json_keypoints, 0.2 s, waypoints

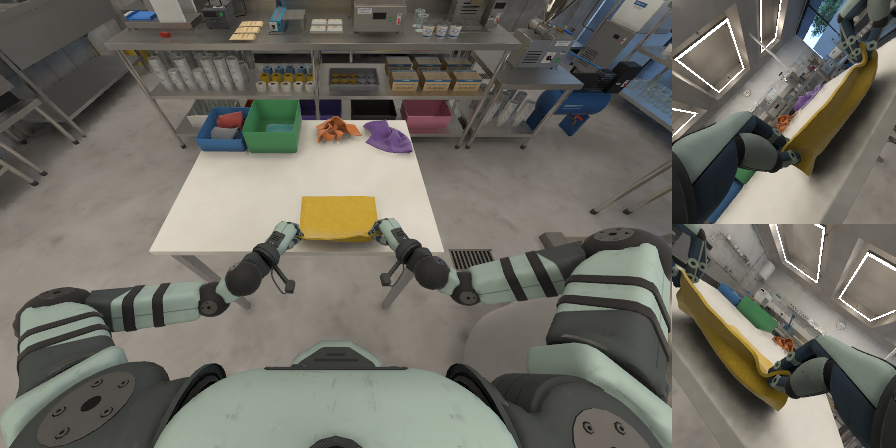R 457 -106 871, 46 36 -81, 79 24 56, 0, tips 12 31 105, 20 40 105, 5 41 106, -11 38 103. L 446 103 873, 50 -26 -82, -76 32 -56, 0, tips 13 -31 106, 17 -43 106, 4 -40 106, -10 -39 102. Base. Head 0 56. Camera 124 0 1411, 56 0 -83, 0 -100 0
{"right": {"points": [401.6, -148.7, 968.0, 449.0, -108.2, 865.0, 464.9, -103.3, 876.1], "thumb": [12.4, 31.5, 104.8], "index": [20.1, 39.8, 104.8], "middle": [4.8, 41.0, 106.5], "ring": [-10.7, 38.4, 102.6]}, "left": {"points": [385.7, 133.9, 971.8, 438.3, 105.9, 867.2, 453.6, 99.6, 878.4], "thumb": [12.7, -31.3, 105.5], "index": [16.8, -43.0, 105.7], "middle": [4.3, -40.0, 105.8], "ring": [-10.1, -38.7, 102.4]}, "base": [0.0, 0.0, 0.000], "head": [0.000, 0.978]}

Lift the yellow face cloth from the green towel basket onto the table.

{"right": {"points": [422.8, -149.2, 982.0, 459.4, -108.1, 874.9, 476.5, -103.6, 884.3], "thumb": [14.2, 50.3, 97.3], "index": [15.9, 28.6, 100.3], "middle": [3.8, 33.6, 102.7], "ring": [-10.7, 39.2, 101.7]}, "left": {"points": [407.9, 129.1, 989.3, 450.1, 105.1, 879.1, 466.5, 98.8, 888.6], "thumb": [14.3, -53.3, 97.0], "index": [16.3, -30.7, 100.8], "middle": [4.3, -34.5, 102.8], "ring": [-10.1, -39.4, 102.4]}, "base": [0.1, 0.0, 0.000]}
